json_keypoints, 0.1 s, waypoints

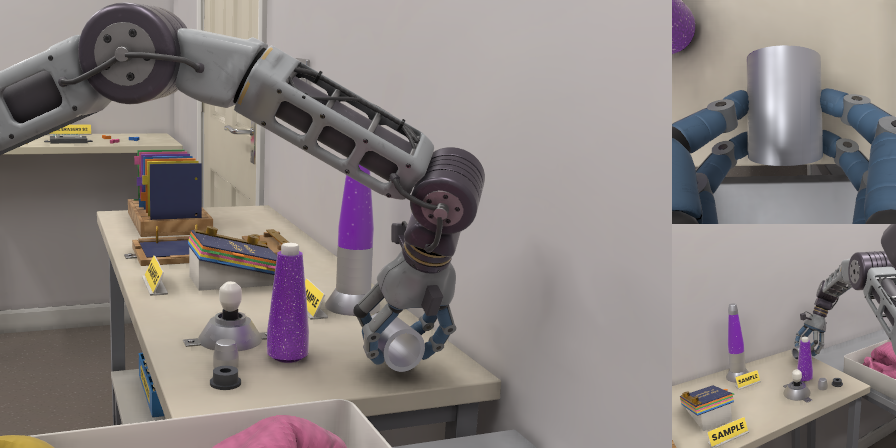R 960 -180 50, 0 45 -89, 100 0 0, 47, tips 19 -30 146, 18 32 146, -18 32 146, -18 -31 146. Camera 521 -1115 439, 34 91 -22, 94 -34 4
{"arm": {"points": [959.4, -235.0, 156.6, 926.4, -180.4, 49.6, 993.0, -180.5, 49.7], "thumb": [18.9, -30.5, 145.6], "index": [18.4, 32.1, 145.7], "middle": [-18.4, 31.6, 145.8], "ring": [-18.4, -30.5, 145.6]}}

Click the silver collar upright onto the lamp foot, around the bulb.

{"arm": {"points": [958.5, -235.5, 140.8, 932.2, -179.7, 34.5, 985.1, -179.8, 34.5], "thumb": [18.5, 6.6, 128.5], "index": [18.4, -20.9, 117.4], "middle": [-18.4, -21.1, 116.8], "ring": [-18.4, 20.7, 116.8]}}
